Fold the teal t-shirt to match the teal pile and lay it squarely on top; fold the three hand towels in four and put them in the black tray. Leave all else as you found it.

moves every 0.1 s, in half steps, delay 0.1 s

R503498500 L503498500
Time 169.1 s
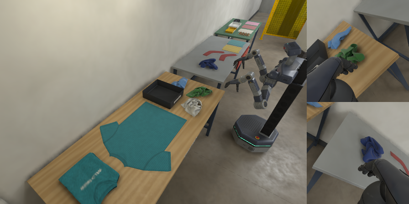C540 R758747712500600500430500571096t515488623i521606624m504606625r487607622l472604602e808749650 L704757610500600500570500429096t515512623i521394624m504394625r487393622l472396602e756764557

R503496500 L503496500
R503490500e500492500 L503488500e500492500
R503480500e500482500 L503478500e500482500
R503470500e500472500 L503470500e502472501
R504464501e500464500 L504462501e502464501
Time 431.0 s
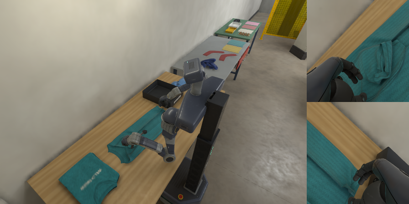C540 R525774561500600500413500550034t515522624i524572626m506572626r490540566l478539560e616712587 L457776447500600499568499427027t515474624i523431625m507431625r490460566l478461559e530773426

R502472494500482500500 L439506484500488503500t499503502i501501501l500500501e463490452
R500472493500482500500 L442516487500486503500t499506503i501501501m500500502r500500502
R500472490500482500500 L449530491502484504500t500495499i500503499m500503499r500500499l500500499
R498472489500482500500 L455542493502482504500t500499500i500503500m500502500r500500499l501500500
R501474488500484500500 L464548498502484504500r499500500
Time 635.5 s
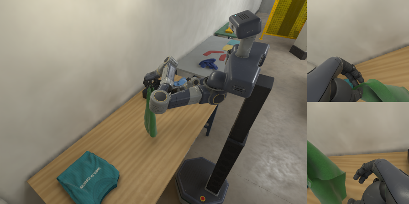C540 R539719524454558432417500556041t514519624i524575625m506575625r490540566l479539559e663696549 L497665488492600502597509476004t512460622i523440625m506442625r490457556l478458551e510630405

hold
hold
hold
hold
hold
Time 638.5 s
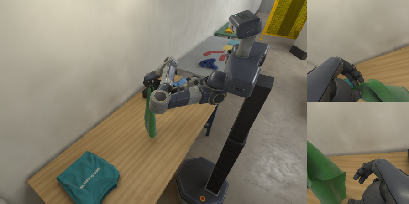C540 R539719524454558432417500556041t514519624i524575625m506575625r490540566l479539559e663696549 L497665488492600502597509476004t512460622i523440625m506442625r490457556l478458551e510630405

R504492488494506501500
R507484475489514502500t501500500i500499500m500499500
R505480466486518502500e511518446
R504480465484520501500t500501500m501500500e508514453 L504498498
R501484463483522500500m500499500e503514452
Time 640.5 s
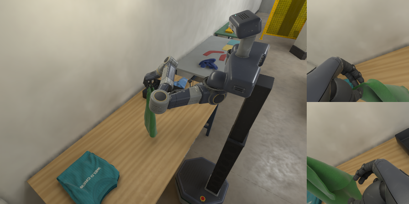C540 R536712509431540439440516578038t515520624i524573625m506573625r490540566l478539560e657695554 L497665488492600502597509476003t512460622i523440625m506442625r490457556l478458551e510630405

R487498468482522501500e481536446
R484498458479528502500
R483498457482528501500
R477500460487518500500
R471506465492510501500
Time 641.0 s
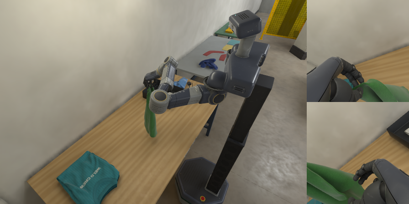C540 R532711501420531449456528586036t515521624i524572625m506572625r490540566l478539560e652703541 L497665488492600502597509476004t512460622i523440625m506442625r490457556l478458551e510630405

R462512474
R458516479
R463516479
R468512479
R472508481
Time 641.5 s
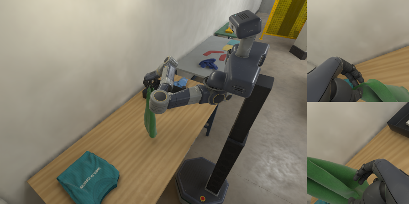C540 R521714494417528451460531586036t515521624i524572625m506572625r490540566l478539560e646708520 L497665488492600502597509476003t512460622i523440625m506442625r490457556l478458551e510630405

R476508485
R489504492
R498500499
hold
hold
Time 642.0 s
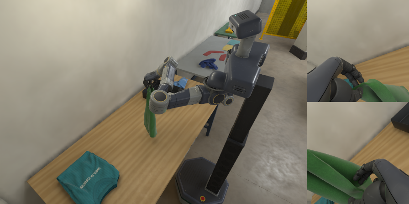C540 R515716490417529451460530586036t515521624i524572625m506572625r490540566l478539560e643708508 L497665488492600502597509476003t512460622i523440625m506442625r490457556l478458551e510630405

hold
hold
hold
hold
hold
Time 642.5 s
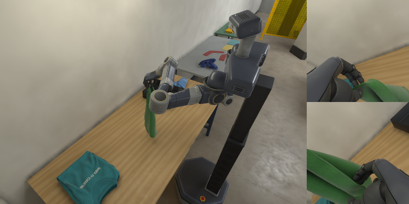C540 R515716490417529451460531586036t515521624i524572625m506572625r490540566l478539560e643708508 L497665488492600502597509476003t512460622i523440625m506442625r490457556l478458551e510630405

hold
hold
hold
hold
hold
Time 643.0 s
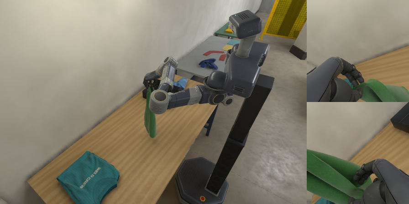C540 R515716490417529451460531586036t515521624i524572625m506572625r490540566l478539560e643708508 L497665488492600502597509476003t512460622i523440625m506442625r490457556l478458551e510630405

hold
hold
hold
hold
hold
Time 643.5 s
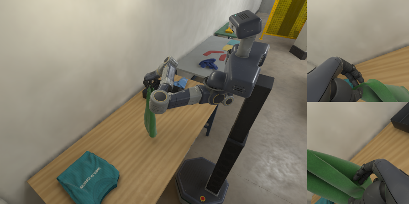C540 R515716490417529451460531586036t515521624i524572625m506572625r490540566l478539560e643708508 L497665488492600502597509476003t512460622i523440625m506442625r490457556l478458551e510630405

hold
hold
hold
hold
hold
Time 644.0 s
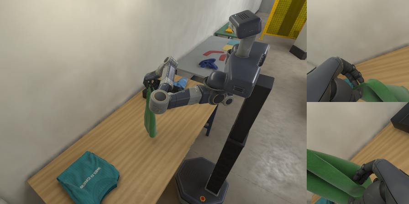C540 R515716490417529451460531586036t515521624i524572625m506572625r490540566l478539560e643708508 L497665488492600502597509476003t512460622i523440625m506442625r490457556l478458551e510630405

hold
Ri500499500m500499500
Rt500502500
Rt501507499i500496499m500496499r500500499l500501498
Rt500502500i500498500m500499500r500499500l500501500
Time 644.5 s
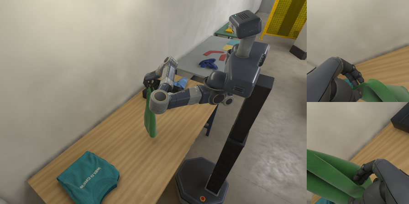C540 R515716490417529451460531586035t515522624i524571625m506571625r490540566l478539560e643708508 L497665488492600502597509476003t512460622i523440625m506442625r490457556l478458551e510630405

Rt500507499i499496499m500496499r500500498l501500499
Rt499498500i500501500m500501500r500500501l501500501
Rt500504500i500498500m500497500r500501500l501500500
Rt500501501r500500501l500500501
Rt500502500i500499500m500499500l499500500
Rt501509498i500496499m500496499r500500498l500500498
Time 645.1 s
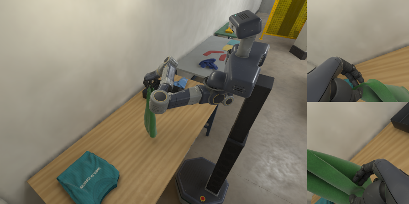C540 R515716490417529451460531586025t515527624i524568625m506568625r490540566l479539559e643708508 L497665488492600502597509476003t512460622i523440625m506442625r490457556l478458551e510630405

Rt500502500i500499500m500499500r499500500l501500500
Rt500504499i500498500m500498500r500500499l501500499
Rt499498501i500498501m500498501r500500501l500500501
Rt499500500i500501500m500499500
Rt500507498i500497499m500496498r500500498l500500499
Rt500501500i500498500m500499500r500500501l501500500
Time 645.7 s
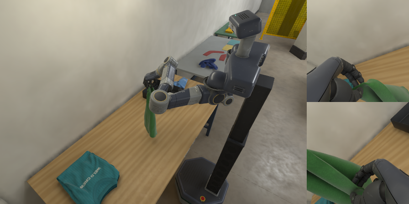C540 R515716490417529451460531586017t515532624i524564625m506564625r490540566l479539559e643708508 L497665488492600502597509476003t512460622i523440625m506442625r490457556l478458551e510630405

Rt501505499i500495500m500497500r500500499l500500499
Rt501509497i499494498m500495498r500500497l500500497
Rt500499501i500501500m500500501r500500501l500500501
Rt500502500i500499500m500499500r500501500l501500500
Rt501507498i500496499m500496499r500501498l500501498
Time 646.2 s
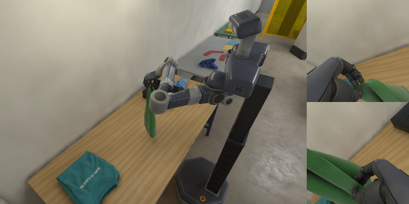C540 R515716490417529451460531586004t516540622i523559624m506559624r490540564l479539557e643708508 L497665488492600502597509476003t512460622i523440625m506442625r490457556l478458551e510630405

Rt501511496i499493498m499494497r500500497l501500497
Rt501509497m499495498r500500497l501500498
Ri499495499r500500497l501501498
Rl500500498
Rt501509497m500495499r500500497l500500498
Ri499494498l500500498
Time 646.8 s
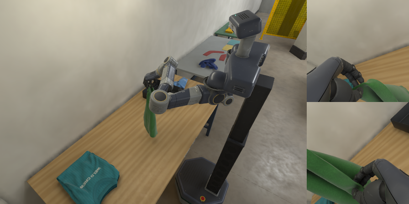C540 R515716490417529451460531586001t515541622i523558624m506557623r490540560l479540554e643708508 L497665488492600502597509476004t512460622i523440625m506442625r490457556l478458551e510630405

Rt501510496m500495498r500501498
Rm500495498l500501499
Ri499494498r499501499l500501499
Rr499501499
Rl500501499
Rr500501499
Rr500501499
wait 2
R510498507503496500500 L505500504
R518498519508490499500 L506504505500502500500
R524498528511486498500 L510506507
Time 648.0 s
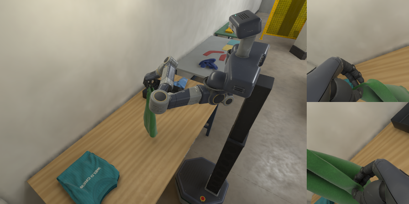C540 R515716491418529451459530586001t515541622i523558624m506556624r490543556l478542551e643708510 L497665488492600502597509476004t512460622i523440625m506442625r490457556l478458551e510630405

R524496531513484500500t501511496 L510506510500502500500
R525496534513482500500 L510506510500504500500
R525498534513480500500i499493498e519492557 L508508506500504500500
R525496534516478499500m500495498 L508508506500504500500
R526496535517478500500 L508506506500504500500
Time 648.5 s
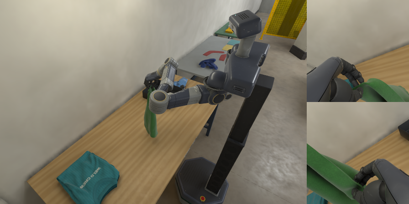C540 R521716498426536443447521582001t515541622i523558624m506556624r490543556l478542551e648707526 L498667490492600502596508473003t512460622i523440625m506442625r490457556l478458551e510631406

R526494535517478500500 L508506506500504500500
R525494537516478499500 L506508505502504501500
R523492535516476499500 L506506505502504501500
R523492535518474499500m499495498 L505506504500504500500
R523492533520474500500 L506506502499504502500
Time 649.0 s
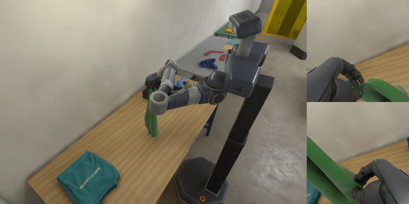C540 R528715507439546435431510572001t516541622i523557625m506556624r490543556l478542551e651699550 L499670492492600503595509469004t513460622i523440625m506442625r490457556l478458551e509633406

R521492531520474500500t501512496 L504504501500504500500
R519488532519480494500 L502502501500506500500
R515480534521490488500 L497502500500506500500
R508468539524498485500i499493498m500495498 L490502500500506500500
R499458544524500485500 L482500504500506500500e501498496
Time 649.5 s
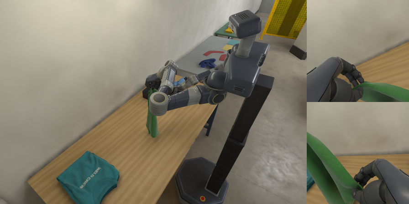C540 R534713518456562435417500556000t516541623i523557625m506555624r490543556l478542551e647678574 L499672493492600503593508464004t513460622i523440625m506443625r490457556l478458551e510634405

R491448548524500485500 L477500507502506501500e501498498
R484440548525500484500t501513495i499492497m500494497 L473500509502506501500e500502500
R478438546525500484500e439378537 L472502511500506500500
R476438542524500485500 L469500511500506500500
R471442538522500487500 L472498511500506500500
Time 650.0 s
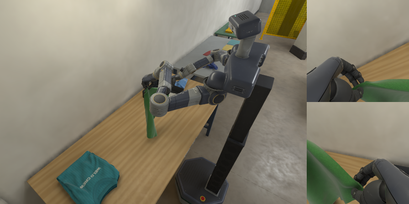C540 R531699532467581452417500556000t516541623i524557625m506555624r490543556l478542551e634651587 L492673496492600503591508459004t513460622i523440625m506443625r490457556l478458551e510634405

R470450530521500488500 L474498511502506501500
R468454529520500490500 L473498512502506501500
R468458529520500490500e458438489 L472498514500506500500
R467460527519500492500e456448485 L472498517500506500500
R464462528518502493500e460456483 L471498515502504501500
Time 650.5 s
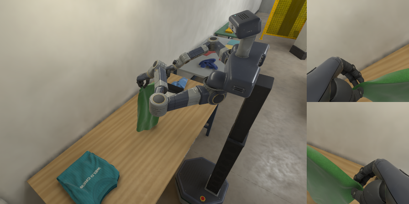C540 R522686542478593469417498556000t516541623i524557625m506555624r490543556l478542551e621629587 L484673499493600504588508453004t513460622i523440625m506443625r490457556l478458551e509636406

R464464528518502493500 L471498515502504501500
R465466526518500493500 L472498517500506500500
R464466528518500493500 L471496515e495494516
R464470528516502495500 L471498515502504501500
R465470526515502494500e464476478 L472498517500506503500
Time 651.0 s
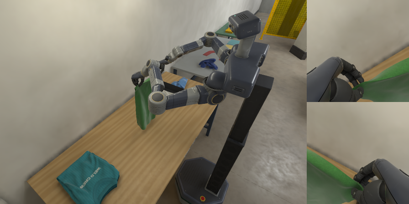C540 R512676551485598485417495556000t516541623i524557625m506555624r490543556l478542551e611619582 L475673504493600504586508449004t514460622i523440625m506443625r490457556l478458551e508636410

R466472525515500494500 L474498515
R467476523514500495500 L474498515500504500500
R467478523514502495500 L475498513500504500500
R467478523514502495500 L475498513502504501500
R472480521512500497500 L478498513
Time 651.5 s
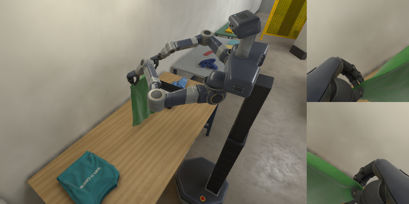C540 R502670558490599497417493556000t516541623i524557625m506555624r490543556l478542551e601614576 L467673509493600505584508446004t514460622i523440625m506443625r490457556l478458551e507636415

R482486514508500499500 L485498506
R495494506 L496498502
hold
hold
hold
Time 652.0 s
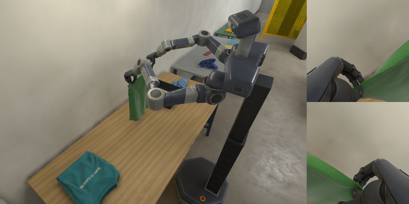C540 R496667561492600505417491556000t516541623i524557625m506555624r490543556l478542551e597614573 L462673512493600505583509444004t514460622i523440625m506442625r490457556l478458551e507636418

hold
hold
hold
hold
hold
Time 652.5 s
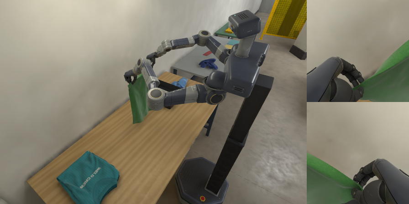C540 R496667561492600505417491556000t516541623i524557625m506555624r490543556l478542551e597614573 L463673512493600506583509444004t514460622i523440625m506442625r490457556l478458551e507636418

hold
hold
hold
hold
hold
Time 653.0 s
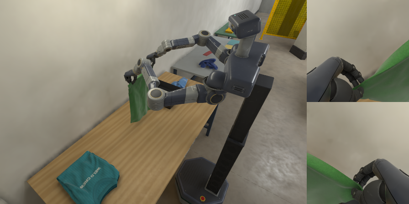C540 R496667561492600505417491556000t516541623i524557625m506555624r490543556l478542551e597614573 L463673512493600506583509445004t514460622i523440625m506442625r490457556l478458551e507636418

hold
hold
hold
hold
hold
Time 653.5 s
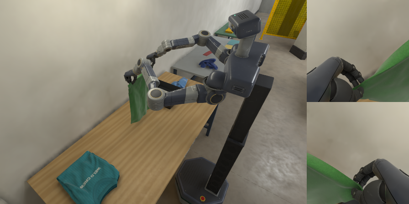C540 R496667561492600505417491556000t516541623i524557625m506555624r490543556l478542551e597614573 L463673512493600506583509445004t514460622i523440625m506442625r490457556l478458551e507636418

hold
hold
hold
hold
hold
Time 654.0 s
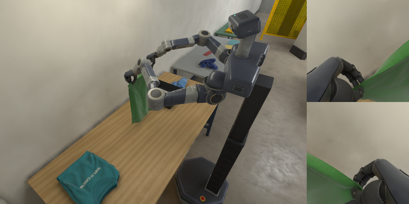C540 R496667561492600505417491556000t516541623i524557625m506555624r490543556l478542551e597614573 L463673512493600506583509445004t514460622i523440625m506442625r490457556l478458551e507636418

hold
hold
hold
hold
hold
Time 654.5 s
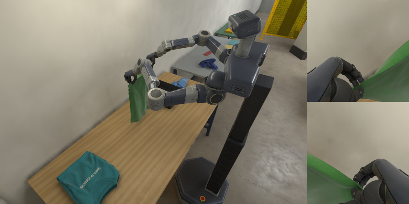C540 R496667561492600505417491556000t516541623i524557625m506555624r490543556l478542551e597614573 L463673512493600506583509445004t514460622i523440625m506442625r490457556l478458551e507636418

hold
hold
hold
hold
hold
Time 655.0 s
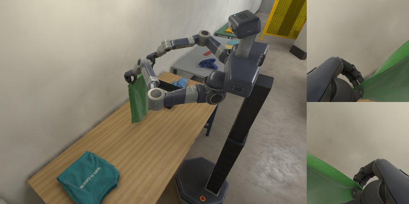C540 R496667561492600505417491556000t516541623i524557625m506555624r490543556l478542551e597614573 L463673512493600506583509445004t514460622i523440625m506442625r490457556l478458551e507636418

hold
hold
hold
hold
hold
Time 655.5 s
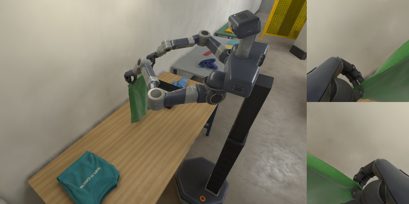C540 R496667561492600505417491556000t516541623i524557625m506555624r490543556l478542551e597614573 L463673512493600506583509445004t514460622i523440625m506442625r490457556l478458551e507636418

hold
R512518497e502500501 L510516493
R519538492e502508504 L518536489
R524546488500500500500 L524544485
R528546486 L528544483498500499500
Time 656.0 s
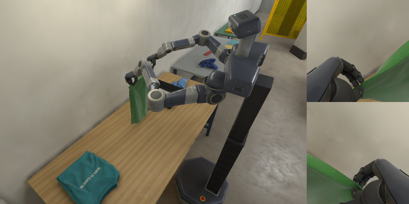C540 R497670561492600505417491556000t516541623i524557625m506555624r490543556l478542551e597614573 L464675511493600505583509444004t514460622i523440625m506442625r490457556l478458551e507638416

R532544481500500497500 L530544480e505516484
R537544478496500495500 L535542477497500498500
R545542474496500495500 L545540471496500495500
R551538469495500494500e507510508 L550540467495500494500
R555538467495500494500e510504507 L554538465495500494500
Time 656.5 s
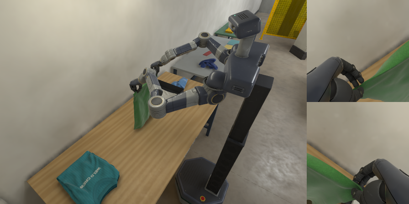C540 R506683555495600503417494556000t516541623i524557625m506555624r490543556l478542551e600618576 L473689505495600504583506444004t514460622i523440625m506442625r490457556l478458551e509644410

R555540467495500494500 L556540462494500491500
R557544465496500492500 L555542464496500492500
R555546467498500493500 L554546465496500495500e515522474
R555548467496500495500 L552548464495500496500e516520472
R555546467496500495500 L553546463496500495500e519522472
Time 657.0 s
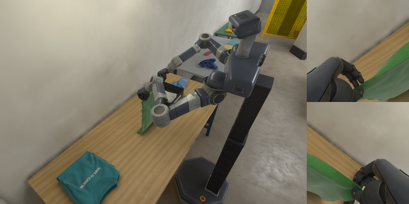C540 R521695545501600499417501556000t516541623i524557625m506555624r490543556l478542551e602622578 L487701495501600500583499444004t514460622i523440625m506443625r490457556l478458551e513650401

R555548467496500495500 L555546464495500494500
R554548465496500495500e496522499 L555548464495500494500
R555548467496500495500e496522499 L554548465496500495500i499508498
R553546467496500495500e494528498 L551548466496500495500
R553546467496500495500e494530498 L551546466495500496500
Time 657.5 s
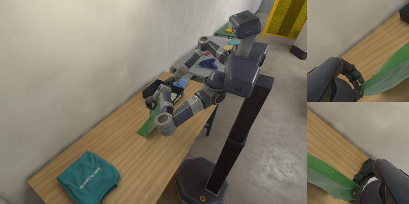C540 R535709535506600496417507556000t516541623i524557625m506555624r490543556l478542551e602628579 L502714485506600496583493444004t514460622i523440625m506443625r490457556l478458551e519658393

R553546467496500495500e492532497 L551546466495500496500
R550544470498500496500e495532496 L550544467496500495500e514512491
R549542472498500496500e494532495 L549542469496500495500e524518478
R546540472496500495500 L545540471498500496500e531524479
R543538473 L542538471498500496500
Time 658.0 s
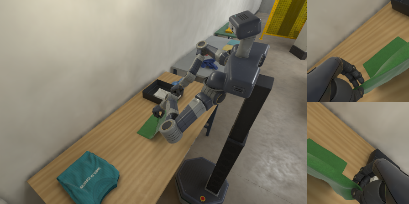C540 R548721527509599493418512556000t516541623i524557625m506555624r490543556l478542551e600636578 L514726477510599493582488444004t514460622i524441625m506443625r490457556l478458551e526663386

R542538474498500496500 L541536473497500498500
R540534477498500496500 L539534475497500498500
R536530479498500496500 L534532478498500496500
R530526483e493518492 L530526480498500496500
R518516489498500499500 L518514486
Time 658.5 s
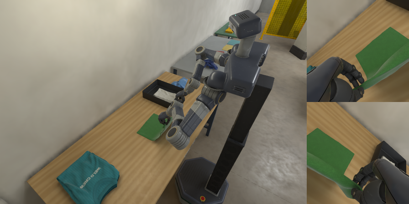C540 R559732519514599491418516555000t516541623i524557625m506555624r490543556l478542551e599646576 L526737469514599492582484445004t514461622i524441625m506443625r490457556l478458551e534668381

L506504495
hold
hold
R503498502
hold
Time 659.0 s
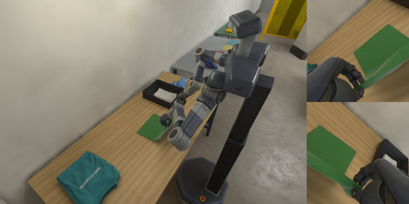C540 R561734517514598490418517555000t516541623i524557625m506555624r490543556l478542551e599647575 L528739468515598491582483445004t514461623i524441625m506443624r490457556l478458551e535668380

hold
hold
hold
hold
hold
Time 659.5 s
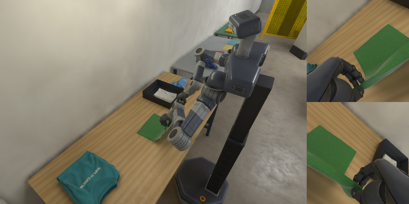C540 R562734517514598490418517555000t516541623i524557625m506555624r490543556l478542551e599647576 L528739468515598491582483445004t514461623i524441625m506443624r490457556l478458551e535668380

hold
hold
hold
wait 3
R487506510 L488506509
R472516521500500497500 L474514518
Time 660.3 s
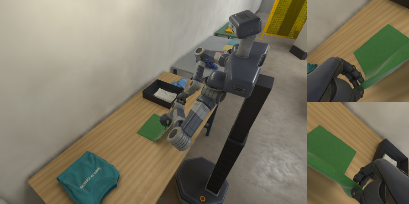C540 R562734517514598490418517555000t516541623i524557625m506555624r490543556l478542551e599647576 L528739468515598491582483445004t514461623i524441625m506443624r490457556l478458551e535668380

R463522525498500496500 L465518523500500503500
R458524529497500498500e500498500 L461522525
R456526532497500498500e495498496 L459524527500500503500
R456528532498500496500e494502495 L458526529502500504500e481510531
R453532532498500496500e493508492 L457530527e483510532
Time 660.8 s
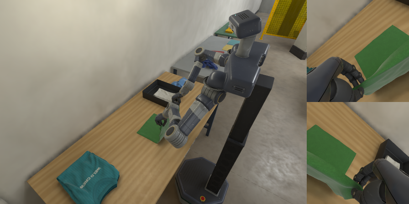C540 R551740524517598488419521555000t516541623i524557625m506555624r490543556l478542551e599647576 L518745474513599491582484445004t514461623i524441625m506443624r490457556l478458551e531671387

R452536534496500495500e490512490 L454532528503500502500e485512534
R451540535496500495500e487516488 L455536529503500502500e488516536
R449540534497500498500e485520484 L455538529502500504500e488516539
R450542533497500498500e483522480 L455538529t502488496e490516540
R453542532497500498500 L458538529502498504500e490516540
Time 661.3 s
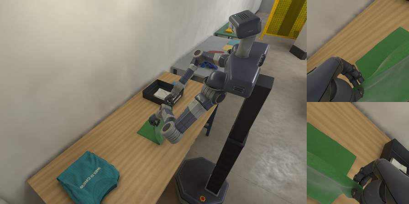C540 R538751533522596485420527554000t516541623i524557625m506555624r490543556l478542551e595651572 L506755482511599493582486444004t514460622i524441625m506443625r490457556l478458551e527675396

R457542530498500496500 L461538525504500505500e491514541
R458540529498498496500 L462536524i499508497m500507497
R461538525497498498500 L465534523502500504500
R463536525497500498500 L469534521
R467532523 L473530519
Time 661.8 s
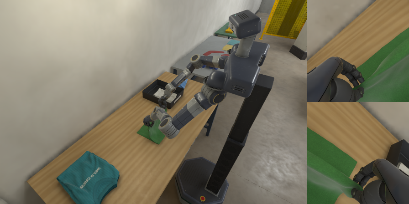C540 R525762541527595482421532553000t516541623i524557625m506555624r490543556l478542551e591659565 L495765490509599494582489444003t515460623i524441625m506443625r490457556l478458551e525678407

R474528518498500499500 L478524516503500502500t502487496
R487516510 L488514509
Li498508497
Li498509497m499508496
L503498500
